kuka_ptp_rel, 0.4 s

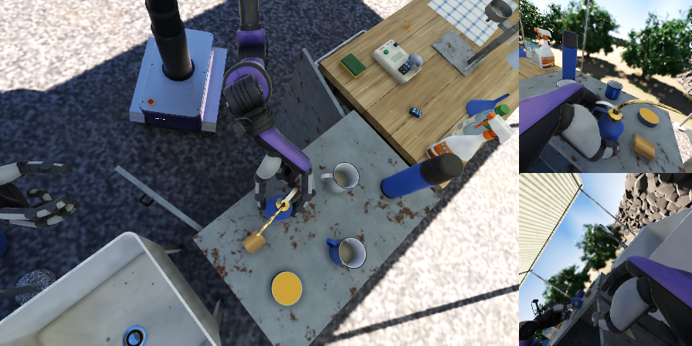R joints 74 21 -84 43 1 50 159, 975 -27 967, -32 95 0, 95 32 0, 66, tips 27 35 217, 36 128 219, 7 128 219, -22 129 213, -36 66 95. L joints 38 12 -1 100 156 86 -84, 961 587 954, 75 -2 -66, -2 -100 1, 69, tips 26 -32 218, 41 -127 219, 11 -127 219, -18 -75 98, -39 -73 89. Torso joints 406. Camera 1107 442 1710, -30 10 -95, -8 99 13

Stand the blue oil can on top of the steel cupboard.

R: GRIP(66.1)
L: PTP_REL {A1 -0.74, A2 -0.15, A3 -0.01, A4 -0.24, A5 -0.22, A6 -0.82, A7 0.52}
L: GRIP(54.0)
